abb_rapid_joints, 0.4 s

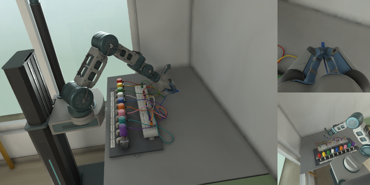R joints 80 -110 36 105 7 -3 143, 594 87 77, 63 23 -74, -25 -84 -48, 1, tips 0 -9 160, 10 0 161, 0 11 160, -12 0 160. Torso joints 581. Base. Camera 291 -1046 782, 7 85 -52, 98 -14 -10
MoveAbsJ [80.1,-110.4,36.5,105.2,6.7,-3.4,143.1], vmax, fine, tool0;
g_MoveTo 1.4;
Set_thumb [0.0,-9.4,159.9];
Set_index [9.9,0.0,160.9];
Set_middle [0.0,11.0,160.2];
Set_ring [-11.7,0.0,160.0];
Set_torso [581.5];
Set_base [0.0,0.0,0.0];

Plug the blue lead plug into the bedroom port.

MoveAbsJ [80.1,-110.7,34.8,105.6,6.9,-2.0,143.2], vmax, fine, tool0;
g_MoveTo 0.0;
Set_thumb [0.0,1.2,154.4];
Set_index [-5.4,0.0,153.2];
Set_middle [0.0,-3.2,152.8];
Set_ring [3.1,0.0,152.8];
